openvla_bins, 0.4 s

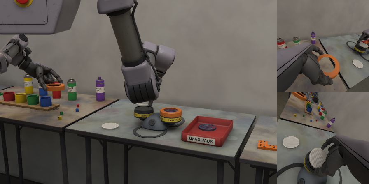R 28 36 1488, -4 98 21, -48 -21 85, 43, tips 15 7 124, 24 86 126, 5 44 64, -12 42 58, -28 39 53. L -371 -25 1567, 52 84 -17, -51 14 -85, 53, tips 15 -1 124, 25 -93 126, 5 -45 62, -12 -43 56, -28 -40 51. Base. Camera 499, -1 -97 -24

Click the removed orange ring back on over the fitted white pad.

128 139 132 128 128 126 75 128 128 128 128 128 128 128 128 128 128 128 128 128 128 128 128 128 128 128 128 128 100 128 120 125 127 136 123 128 128 128 128 128 128 128 128 128 128 128 128
